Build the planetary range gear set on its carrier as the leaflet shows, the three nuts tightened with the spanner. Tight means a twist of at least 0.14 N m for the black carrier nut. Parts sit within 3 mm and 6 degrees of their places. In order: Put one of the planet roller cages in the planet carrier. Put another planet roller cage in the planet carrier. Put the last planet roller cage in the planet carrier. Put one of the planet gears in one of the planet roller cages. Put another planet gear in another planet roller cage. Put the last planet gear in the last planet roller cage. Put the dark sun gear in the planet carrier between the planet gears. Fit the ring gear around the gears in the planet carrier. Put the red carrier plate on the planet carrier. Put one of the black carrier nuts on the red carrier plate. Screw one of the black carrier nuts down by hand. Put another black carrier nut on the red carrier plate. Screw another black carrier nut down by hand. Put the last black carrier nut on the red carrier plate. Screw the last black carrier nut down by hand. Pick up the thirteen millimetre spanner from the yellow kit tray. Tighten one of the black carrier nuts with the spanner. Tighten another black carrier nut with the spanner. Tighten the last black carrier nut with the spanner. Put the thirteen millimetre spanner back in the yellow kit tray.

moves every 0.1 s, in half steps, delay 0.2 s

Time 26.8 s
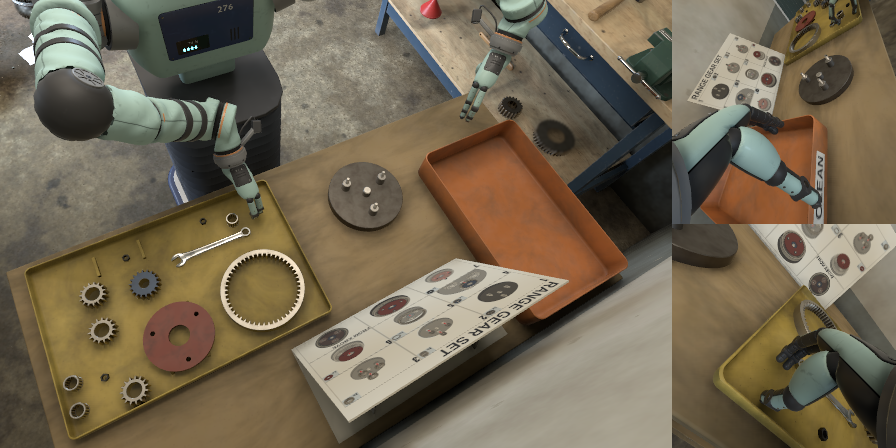C564 R477718361500600500547500412039t513514605i520565605m505565605e427623345 L596680413500600500536500593081t513510603i518411604m503410605e568628495

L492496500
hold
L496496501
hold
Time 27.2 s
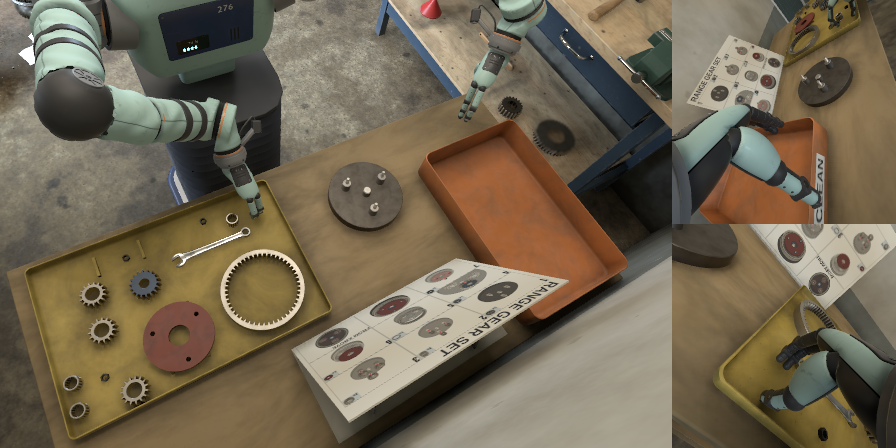C564 R477718361500600500547500412039t513514605i520565605m505565605e427623345 L595680413500600500537500593081t513510603i518411604m503410605e568628495

L496496499
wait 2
R498478502t500502500i500498500m500498500
R498458502t500506499m500497499
R498438502t500502500m500499500
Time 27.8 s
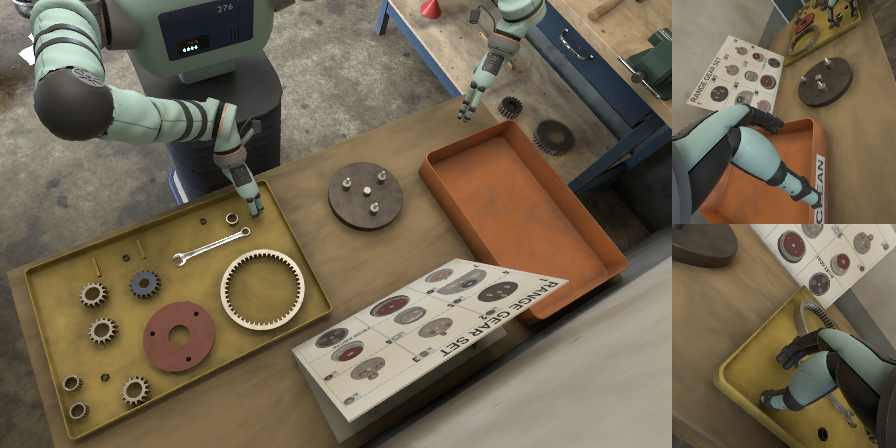C564 R477716361501600500547500412038t513514605i520565605m505564605e426622345 L594680413500600500537500593081t513510603i518411604m503410605e568628495

R497428493500496502500
R504442456500478502500
R508464420500460500500t500499500
R498482411500450500500
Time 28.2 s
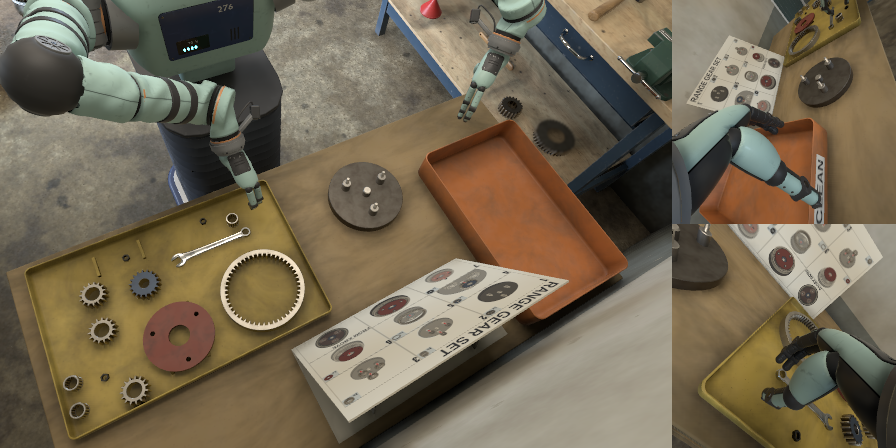C564 R478703357500600500553500415034t513516604i520563605m505563605e416613346 L595680413500600499537501593081t513510603i518411604m503410605e568628495

R485492429500446500500e411520484 L496496499
R469496466500446498500e421514494
R454496502498448498500e426508502
R450496523498456500500
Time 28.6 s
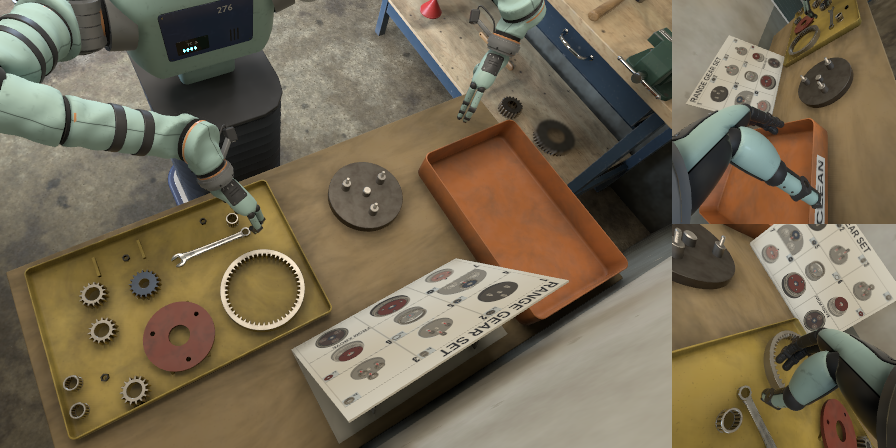C564 R476702343500600500582501443035t512516604i520563605m505563605e395617342 L594680412500600500537500593081t513510603i518411604m503410605e568628495

R452498530500464500500
R464500525502474500500
R476500517502484500500
R488498509
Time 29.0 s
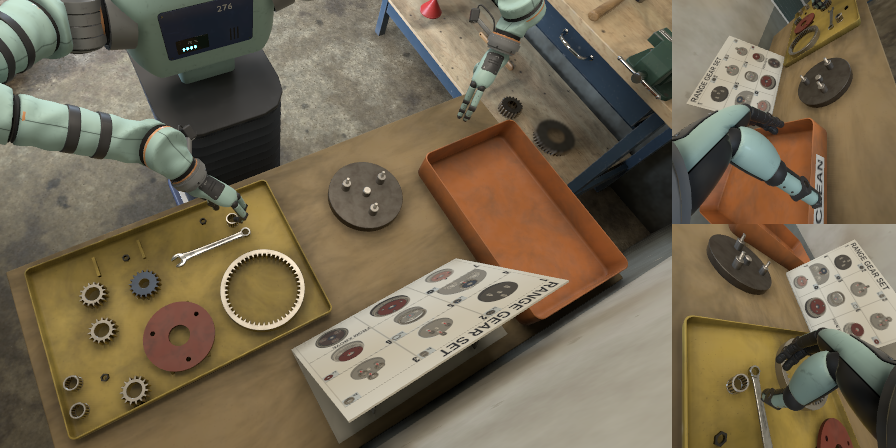C564 R466701348500600500595500468035t512516604i520563605m505563605e383617344 L594680413500600500537500593081t513510603i518411604m503410605e568628495

R495498505
hold
hold
R505518507500498500500
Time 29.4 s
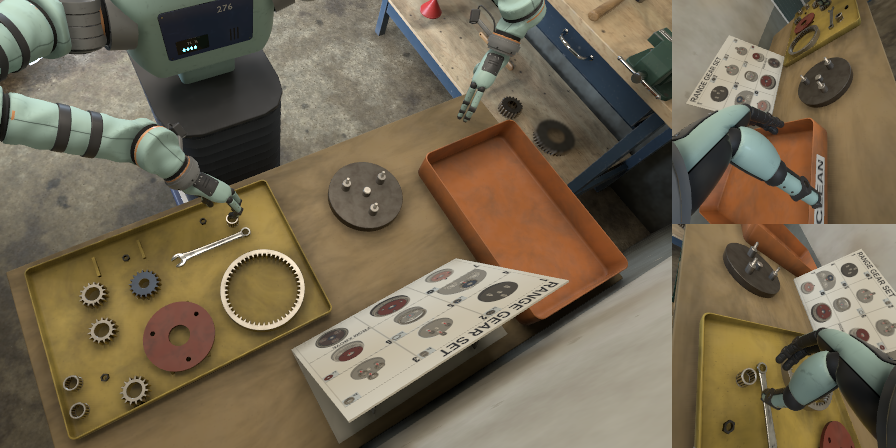C564 R465701349500600500596500470035t512516604i520563605m505563605e381617344 L594680413500600500537500593081t513510603i518411604m503410605e568628495

R512540511
R514556509
R509564506500500500500
R503554505
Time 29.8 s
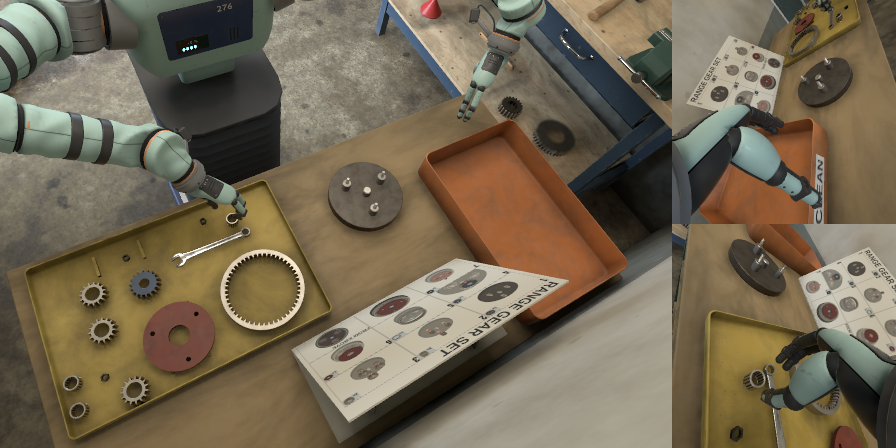C564 R467709350500600500596500471035t512516604i520563605m505563605e386624340 L594680413500600500537500593081t513510603i518411604m503410605e568628495

R499534504
R496514501
hold
R498498502
